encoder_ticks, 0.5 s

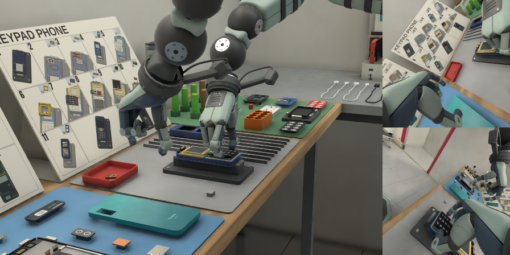R joints 105 17 63 98 27 -22 -85, 416 61 38, -16 1 -99, 1 100 1, 23, tips 14 15 90, 14 64 92, 6 37 61, -8 34 54. L joints 152 33 6 125 9 5 -41, 478 237 98, 0 1 -100, -94 34 0, 40, tips 13 -3 97, 13 -76 98, 5 -36 62, -8 -34 55. Torso joints 618. Base. Camera 62 909 354, 43 -86 -28, -90 -44 -2
3242,2238,2765,3161,2354,1801,1080,23,14,15,90,14,64,92,6,37,61,-8,34,54,3779,2420,2118,3466,2155,2110,1577,40,13,-3,97,13,-76,98,5,-36,62,-8,-34,55,618,0,0,2048

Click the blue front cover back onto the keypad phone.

3267,2268,2758,3163,2357,1771,1065,23,14,14,90,14,64,92,6,37,63,-8,34,55,3779,2420,2118,3466,2156,2110,1578,40,13,-3,97,13,-75,98,5,-37,62,-8,-34,55,618,0,0,2048
